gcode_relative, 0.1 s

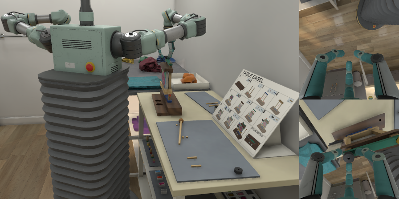R 504 -258 302, 0 0 -100, -90 43 0, 40, tips 0 -28 146, 24 14 147, -24 14 147. L 318 350 281, 0 0 -100, -71 -71 0, 29, tips 0 22 147, 19 -11 147, -20 -11 147. Base. Camera -1034 -664 571, 89 30 -33, 32 -95 2

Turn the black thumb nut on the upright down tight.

T1 G91 G1 X0.0 Y0.0 Z0.0 A0.0 B0.0 C0.0 S21.8
T1 M100 (thumb) 0.0 5.5 0.5
T1 M100 (index) -5.4 -3.0 0.0
T1 M100 (middle) 5.5 -2.9 0.0
T2 G91 G1 X0.0 Y0.0 Z0.0 A0.0 B0.0 C0.0 S29.0
